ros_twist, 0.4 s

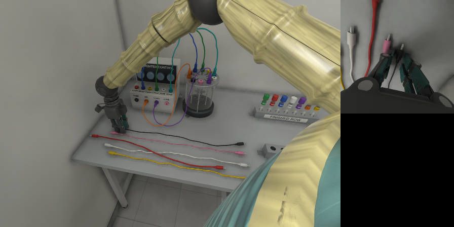R 749 212 20, -3 -5 -100, 89 -46 0, 26. Base. Camera 134 133 602, 73 -20 -66, -27 -96 -1

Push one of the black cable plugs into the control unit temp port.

twist: {linear: {x: -0.001, y: 0.000, z: -0.002}, angular: {x: -0.01, y: 0.00, z: -0.02}}
gripper: {position: 0.016}
cmd_vel: {linear: {x: 0.000, y: 0.000}, angular: {z: 0.000}}
